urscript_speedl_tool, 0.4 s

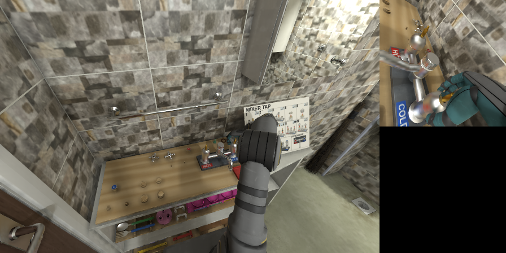R 230 562 546, 0 100 0, -77 0 64, 40, tips 13 11 105, 21 64 106, 5 63 105. Camera 668, 0 63 78, 100 0 0

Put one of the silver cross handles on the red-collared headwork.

speedl(in_tool([0.000, 0.000, -0.086, 0.00, 0.00, 0.00]), a=5)
rq_move(97)
set_thumb([0.000, -0.006, 0.000])
set_index([0.000, 0.011, 0.000])
set_middle([0.000, 0.014, 0.000])
